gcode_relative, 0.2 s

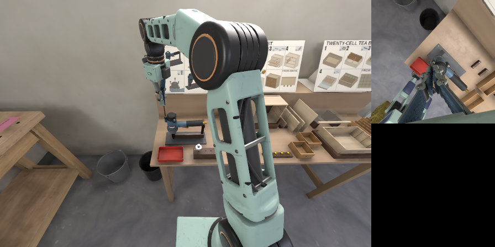R 527 255 1107, -1 0 -100, 88 -48 0, 3. Base. Camera 2 136 1472, 72 1 -70, 2 -100 0

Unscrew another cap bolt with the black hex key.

G91 G1 X-2.1 Y-0.2 Z0.4 A-0.1 B-0.1 C23.4 S0.0
